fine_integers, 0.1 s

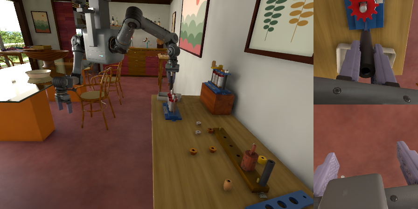R 461 42 784, 0 0 -100, 0 -100 0, 94. L 15 665 996, 0 0 -100, 26 -97 0, 21. Base. Camera 1084 1097 1303, -82 -42 -40, -47 88 4
46118,4231,78352,-31413,2,-3,9400,1496,66470,99583,31119,4104,13,2069,0,0,0

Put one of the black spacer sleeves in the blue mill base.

46118,4218,78351,-31414,2,-3,9400,1501,66455,97283,31245,4117,-38,924,12,21,0
